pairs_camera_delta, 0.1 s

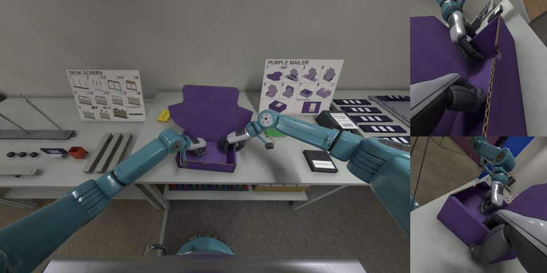R 127 65 644, -2 64 77, -100 -8 5, 21, tips 16 35 122, 21 71 126, 4 71 126. L -32 85 669, -3 57 82, -80 48 -36, 0, tips 34 -66 100, 21 -42 64, 5 -40 64. Base. Head 0 50. Camera 560, 0 -64 -76

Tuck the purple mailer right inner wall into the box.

R: position x=+9 y=+3 z=+5 rotation rx=-0.3 ry=+0.9 rz=-0.5 grip=-17 thumb thumb_x=+1 thumb_y=+12 thumb_z=-5 index index_x=-1 index_y=-22 index_z=-7 middle middle_x=+0 middle_y=-13 middle_z=-4 | L: position x=-7 y=+13 z=+11 rotation rx=-0.8 ry=-1.5 rz=+1.3 thumb thumb_x=+0 thumb_y=+21 thumb_z=+16 index index_x=+0 index_y=+0 index_z=+0 middle middle_x=+0 middle_y=+0 middle_z=+0 | base forward=+0 left=+0 turn_left=+0.0 | head pan=+0.2 tilt=+0.0
